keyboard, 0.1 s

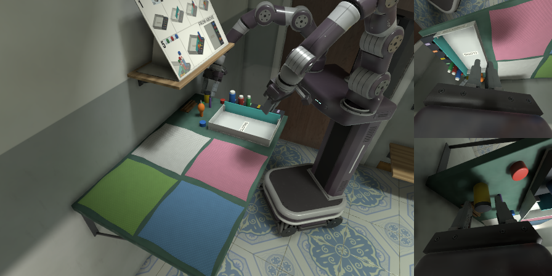R -4 650 1173, -29 86 -41, 82 0 -58, 52. L 217 488 756, -22 93 30, -80 1 -60, 15. Base. Camera 704, -1 64 77, 100 1 0

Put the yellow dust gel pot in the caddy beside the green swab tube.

R> a1 f1 s1
